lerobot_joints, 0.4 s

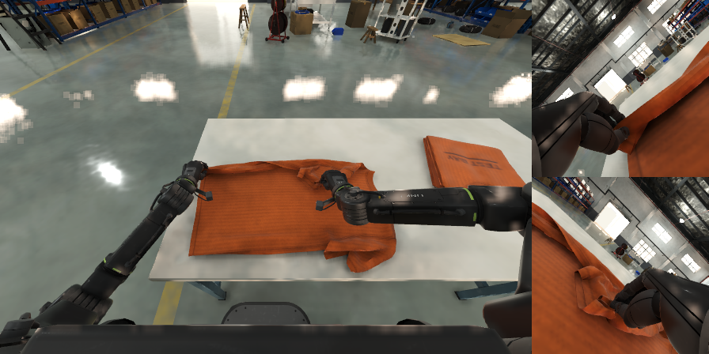R joints 85 58 -122 124 -5 -63 109, 517 -208 857, 42 1 -91, 91 0 42, 0, tips 14 47 99, 19 49 106, 4 44 105, -10 38 100, -24 42 92. L joints 10 37 -24 111 -8 -44 48, 575 234 854, 56 0 -83, -83 0 -56, 0, tips 16 -42 100, 20 -52 106, 3 -48 105, -11 -43 102, -23 -45 92. Torso joints 693. Base. Head 0 50. Camera 130 0 1359, 64 0 -77, 0 -100 0
{"right_j1.pos": 85.1, "right_j2.pos": 57.6, "right_j3.pos": -121.8, "right_j4.pos": 123.8, "right_j5.pos": -5.1, "right_j6.pos": -63.0, "right_j7.pos": 108.8, "right_grip.pos": 0, "right_thumb_x.pos": 14.1, "right_thumb_y.pos": 47.2, "right_thumb_z.pos": 98.7, "right_index_x.pos": 18.6, "right_index_y.pos": 48.8, "right_index_z.pos": 106.3, "right_middle_x.pos": 4.4, "right_middle_y.pos": 44.4, "right_middle_z.pos": 104.6, "right_ring_x.pos": -10.1, "right_ring_y.pos": 38.1, "right_ring_z.pos": 99.6, "right_little_x.pos": -23.5, "right_little_y.pos": 41.6, "right_little_z.pos": 92.1, "left_j1.pos": 9.8, "left_j2.pos": 36.8, "left_j3.pos": -23.8, "left_j4.pos": 111.1, "left_j5.pos": -7.5, "left_j6.pos": -44.0, "left_j7.pos": 48.1, "left_grip.pos": 0, "left_thumb_x.pos": 16.4, "left_thumb_y.pos": -42.2, "left_thumb_z.pos": 100.0, "left_index_x.pos": 19.7, "left_index_y.pos": -52.3, "left_index_z.pos": 106.1, "left_middle_x.pos": 3.3, "left_middle_y.pos": -47.6, "left_middle_z.pos": 104.5, "left_ring_x.pos": -10.7, "left_ring_y.pos": -42.9, "left_ring_z.pos": 101.9, "left_little_x.pos": -23.5, "left_little_y.pos": -44.7, "left_little_z.pos": 91.5, "t1.pos": 693.5, "forward.pos": 0.0, "left.pos": 0.0, "turn_left.pos": 0.0, "pan.pos": 0.1, "tilt.pos": 49.9}

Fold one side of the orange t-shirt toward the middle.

{"right_j1.pos": 84.7, "right_j2.pos": 57.4, "right_j3.pos": -121.8, "right_j4.pos": 123.7, "right_j5.pos": -5.4, "right_j6.pos": -63.2, "right_j7.pos": 109.1, "right_grip.pos": 0, "right_thumb_x.pos": 17.7, "right_thumb_y.pos": 67.1, "right_thumb_z.pos": 84.4, "right_index_x.pos": 16.4, "right_index_y.pos": 24.8, "right_index_z.pos": 94.1, "right_middle_x.pos": 4.5, "right_middle_y.pos": 36.3, "right_middle_z.pos": 99.3, "right_ring_x.pos": -10.0, "right_ring_y.pos": 37.9, "right_ring_z.pos": 99.5, "right_little_x.pos": -23.5, "right_little_y.pos": 41.5, "right_little_z.pos": 92.1, "left_j1.pos": 7.6, "left_j2.pos": 36.7, "left_j3.pos": -23.1, "left_j4.pos": 111.6, "left_j5.pos": -10.1, "left_j6.pos": -42.4, "left_j7.pos": 49.6, "left_grip.pos": 0, "left_thumb_x.pos": 18.2, "left_thumb_y.pos": -65.5, "left_thumb_z.pos": 84.1, "left_index_x.pos": 16.0, "left_index_y.pos": -28.0, "left_index_z.pos": 95.0, "left_middle_x.pos": 4.0, "left_middle_y.pos": -38.8, "left_middle_z.pos": 99.7, "left_ring_x.pos": -10.7, "left_ring_y.pos": -42.8, "left_ring_z.pos": 101.9, "left_little_x.pos": -23.4, "left_little_y.pos": -44.7, "left_little_z.pos": 91.6, "t1.pos": 693.9, "forward.pos": -0.1, "left.pos": -0.1, "turn_left.pos": 0.0, "pan.pos": 0.1, "tilt.pos": 49.9}
